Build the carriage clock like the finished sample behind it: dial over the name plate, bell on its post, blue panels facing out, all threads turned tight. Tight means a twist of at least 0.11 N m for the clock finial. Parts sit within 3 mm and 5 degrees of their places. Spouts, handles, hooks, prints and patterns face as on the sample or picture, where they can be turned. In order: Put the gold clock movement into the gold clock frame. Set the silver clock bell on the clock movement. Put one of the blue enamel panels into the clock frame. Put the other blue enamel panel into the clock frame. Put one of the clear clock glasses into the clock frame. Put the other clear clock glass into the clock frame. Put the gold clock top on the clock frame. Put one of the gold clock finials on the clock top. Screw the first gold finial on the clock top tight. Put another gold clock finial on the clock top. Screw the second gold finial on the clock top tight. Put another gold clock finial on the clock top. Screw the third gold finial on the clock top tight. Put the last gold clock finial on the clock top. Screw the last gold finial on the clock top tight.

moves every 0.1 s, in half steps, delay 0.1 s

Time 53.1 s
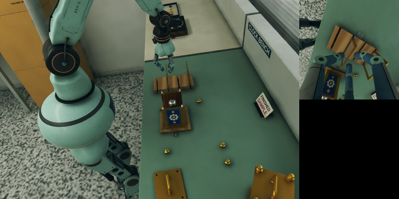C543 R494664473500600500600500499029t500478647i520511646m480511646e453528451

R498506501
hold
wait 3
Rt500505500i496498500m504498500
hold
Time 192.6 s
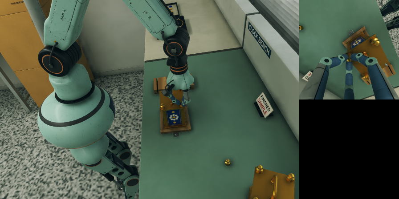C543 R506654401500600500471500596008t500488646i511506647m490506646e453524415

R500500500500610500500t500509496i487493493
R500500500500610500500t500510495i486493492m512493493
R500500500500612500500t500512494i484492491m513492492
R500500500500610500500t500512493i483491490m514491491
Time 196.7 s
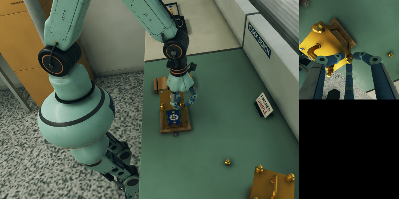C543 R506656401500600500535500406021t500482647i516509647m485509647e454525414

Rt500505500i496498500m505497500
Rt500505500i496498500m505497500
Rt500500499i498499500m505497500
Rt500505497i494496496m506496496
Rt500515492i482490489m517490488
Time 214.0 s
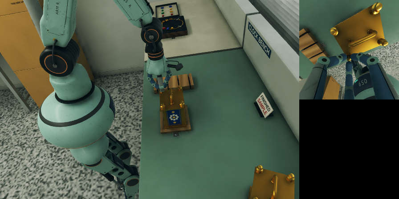C543 R487652425500600500431500428014t500484646i513506645m487507645e441516426

R500500500501388502500t500498501i502502501m498501501
R500500500501386502500t500499501
R500500500501388502500m499501501
R500500500500388500500
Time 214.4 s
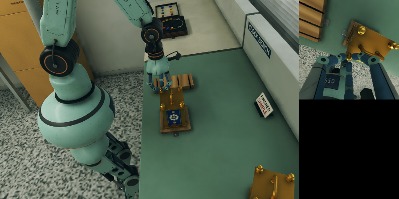C543 R487652425500600499508499400019t500482647i515508646m485508646e441516426

R500502500500388500500
R500500500501390502500
R500500500501388502500
R500500500501386502500
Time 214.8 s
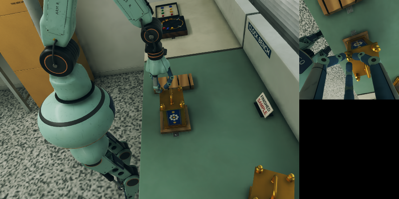C543 R487652425500600499579500439020t500482647i515509646m484509647e441516426

R500500500501388502500
R500500500501386502500
R500500500501388502500
R500500500501388502500
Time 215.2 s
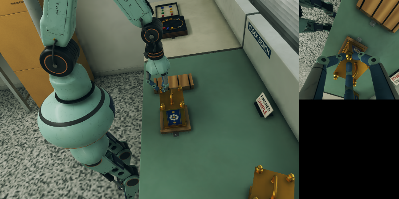C543 R487652425500600499598500518020t500482647i515509646m484509647e441516426

R500500500500386500500
R500500500500390500500
R500500500501386502500
R500500500501386502500
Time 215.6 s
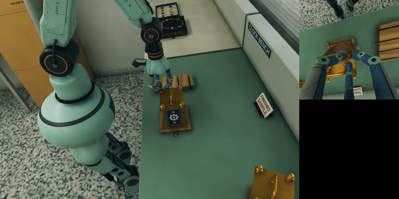C543 R487652425500600499552501586019t500482647i515509646m485509647e441516426

R500502500501388502500
R500500500501386502500
R500500500500386500500
R500502500500388500500
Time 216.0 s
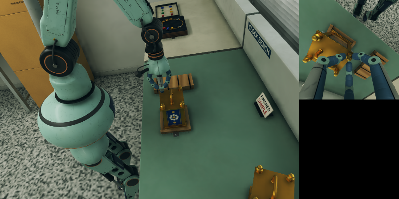C543 R487652425500600499471500596019t500482647i515509646m485509647e441516426

R500504500501388502500
R501506502501386502500
R501506502500394500500
R498504501500432500500
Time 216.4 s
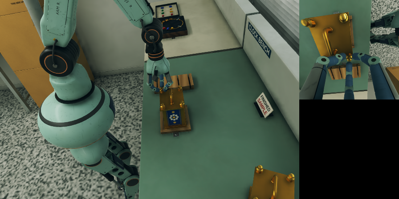C543 R487653425500600499409500542019t500482647i515509646m485509647e442516426

R498500501
R500500500500496500500
hold
hold
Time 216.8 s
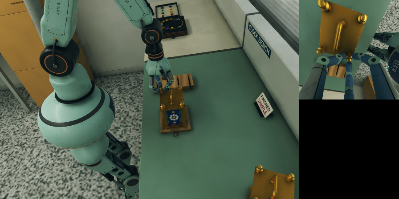C543 R487653425500600499403500524019t500482647i515509646m485509647e442517426

Rt500505500i496498500m504498500
hold
Rt500505500m504497500
Rt500505500i496498500m505497500
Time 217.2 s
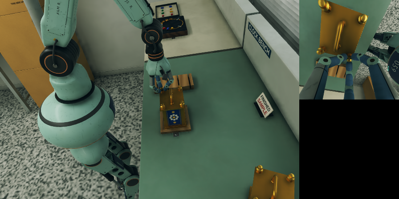C543 R487653425500600499403500524012t500487647i512507646m488507647e442516426

Rt500501500m501500500
Rt500504498i496498498m505497497
Rt500508495i490494494m511494493
Rt500512493i487492491m515491490
R500500500500508500500t500509495i490494493m511493493
R500500500500544500500i490494494m511494494
R500498500500582500500
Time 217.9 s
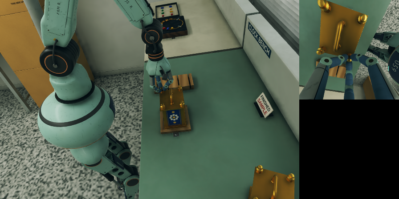C543 R487653425500600499405500530008t500488646i511506646m490506646e442517426

R500498500499602498500m510494495
R500500500499604498500t500510495i488494493m511493493
R500500500499604498500t500511494i486493491m512492492
R500500500500606500500t500512493i484492490m514491491
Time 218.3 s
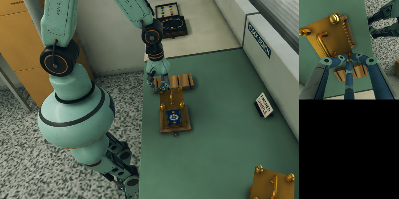C543 R487653425500600499450501586008t500488646i511506646m490506646e442517426

R500498500500604500500
R500498500499604498500i484493491m513492492
R498500501499604498500t500512494
R498500501500606500500
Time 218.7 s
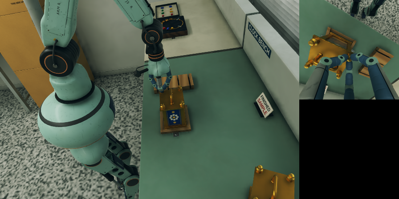C543 R487653425500600499525501597007t500488646i511505645m491505645e442517426

R500500500500606500500
R500500500500604500500
R501500502500604500500
R501500502500606500500
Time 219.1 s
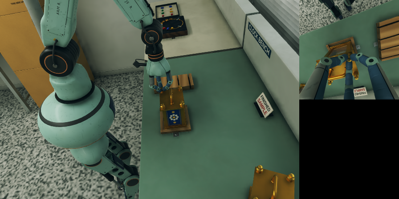C543 R487654425500600500586500551007t500488646i511505645m491505645e442517426

R501500502499606498500
R501500502499606498500
R501500502500606500500
R501500502500604500500
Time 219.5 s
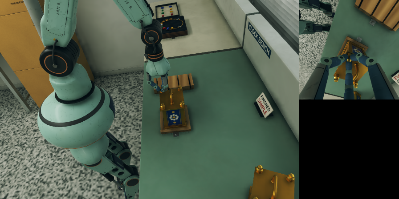C543 R487654425500600499597499475007t500488646i511506645m491505645e442517426

R501500502500606500500
R501500502499604498500
R503500501499604498500i485491491m512493493
R502500499501606497500
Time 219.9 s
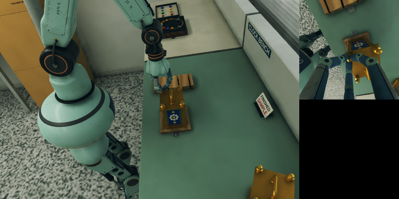C543 R487654425500600499551499414007t500489646i510506645m491505645e442517427

R502500499501604497500
R502500499500604500500
R503500501500606500500
R502500499499604498500
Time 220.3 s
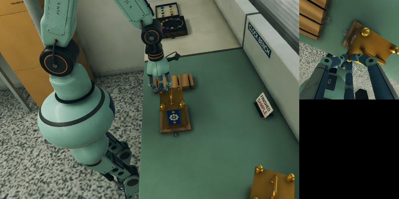C543 R487654425499600499476499403007t500488646i511506646m491505645e443517426

R500500500499604498500
R500500500499606498500
R502500499499606498500
R500500500499600498500
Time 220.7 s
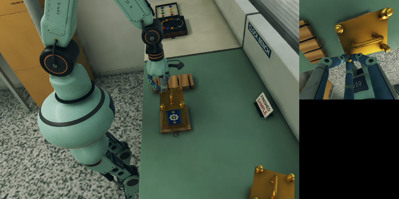C543 R487654425499600499414499448007t500489646i511506646m491505646e443517426

R500500500499560498500
R500500500499522498500
Rt501511495i487492492m509494495
R500500500500500500500t501509495i489494493m507495496
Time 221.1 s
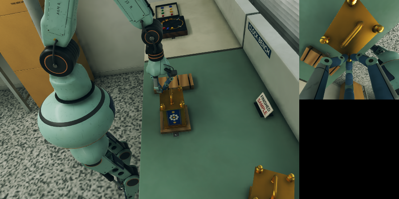C543 R487654425500600499401500483007t500489646i511506646m491505646e442517426

Rt501509495
Rt501507496i492495495m505497497
R500498500t500502499i497498498m502499499
R500496500t500499500i501500500m499500500
R499494498t500497500i502501500m498502500
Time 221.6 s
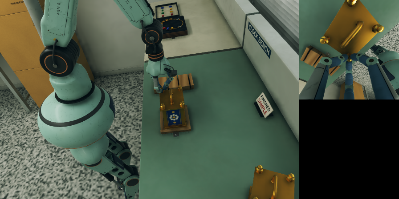C543 R487653425500600499401500483010t500488646i512506646m489506646e442516426

R499494498500492500500t500496500i503502500m497502500
R500496500500454500500
R502496499500412500500t500497500
R500498500501390502500m498501500
